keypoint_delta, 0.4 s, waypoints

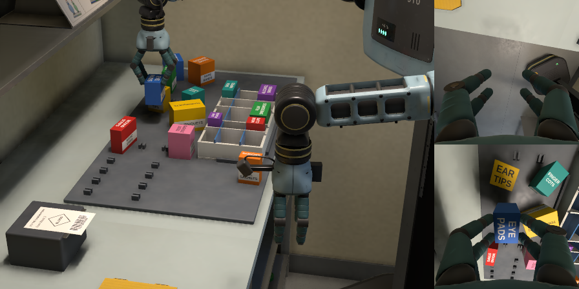R -161 674 1742, 0 100 -1, 100 0 -9, 38, tips 19 -27 131, 19 28 131, -19 27 131, -19 -28 131. L 126 675 1041, 0 100 0, 6 0 100, 49, tips 19 32 131, 19 -32 131, -19 -32 131, -19 32 131. Base. Camera 810, 0 45 89, 100 0 0

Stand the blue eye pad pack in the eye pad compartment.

R565472446524500468475500535t500504499i500494498m500493499r500506499 L500500500t500500500i500500500m500500500r500500500 B500500500
